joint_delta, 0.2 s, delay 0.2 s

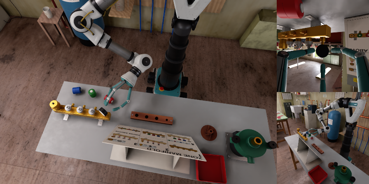R joints 51 54 -116 116 -30 -102 68, 523 -328 128, 85 -47 -23, 52 71 47, 54, tips 0 -33 199, 29 17 200, -29 17 200. Torso joints 467. Base. Camera 825 -108 947, -44 -9 -89, -18 98 -2

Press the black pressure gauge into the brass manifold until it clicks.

R580588555629710615346483t500507499i491495499m508496499 B500500500
